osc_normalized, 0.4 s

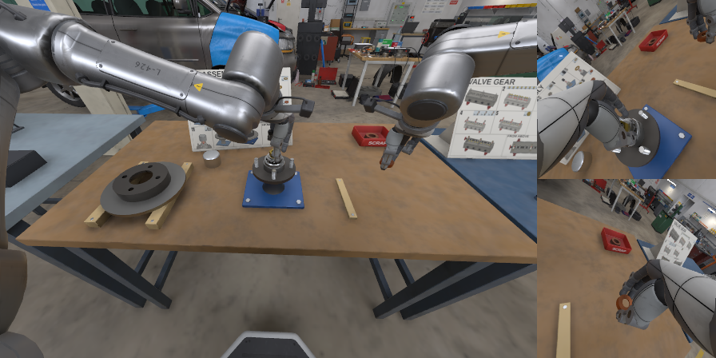R 548 -312 119, 0 0 -100, 77 -64 0, 26, tips 15 28 134, 26 69 135, 7 71 135, -11 47 60. L 536 -18 148, 0 0 -100, -94 34 0, 19, tips 15 -27 134, 16 -77 135, 6 -47 79, -11 -43 71. Base. Camera 138 1 414, 74 3 -67, 3 -100 0

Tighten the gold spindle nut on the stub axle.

[-0.004, -0.002, 0.002, 0.000, 0.000, 0.000, 0.79, 0.000, 0.000, 0.000, 0.000, 0.000, 0.000, 0.000, 0.000, 0.000, 0.000, 0.000, 0.000, 0.136, 0.181, 0.005, 0.000, 0.000, 0.000, 0.65, 0.000, 0.000, 0.000, -0.004, -0.003, 0.003, 0.000, 0.000, 0.000, 0.000, 0.000, 0.000, -0.001, -0.001, -0.001]
